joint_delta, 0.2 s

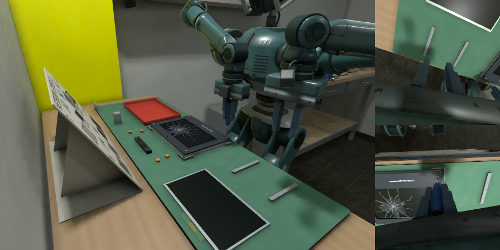R joints 120 -13 -113 89 -57 65 77, 339 133 115, 0 0 -100, -20 98 0, 17. L joints 131 74 -121 108 -77 95 -139, 398 378 181, 0 0 -100, 15 -99 0, 30. Torso joints 385. Base. Camera 834 639 392, -49 -77 -41, -84 53 2

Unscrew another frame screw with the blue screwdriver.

R535484469500551469724483 L501500500500500501500500 B500500500
